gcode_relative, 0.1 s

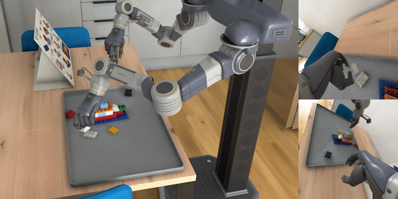R 420 -289 142, 0 0 -100, 57 82 0, 39, tips 15 19 124, 24 73 125, 6 74 125, -10 40 66, -21 39 60. L 614 115 68, 0 0 -100, -73 -68 0, 11, tips 17 -29 107, 18 -64 108, 7 -45 64, -10 -42 57, -22 -42 52. Base. Camera 664 1242 907, -21 -81 -54, -97 24 2

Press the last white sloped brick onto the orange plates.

T1 G91 G1 X0.0 Y0.0 Z0.0 A0.0 B0.0 C0.0 S39.2
T2 G91 G1 X-3.4 Y-4.0 Z2.1 A0.1 B0.0 C-4.0 S0.0
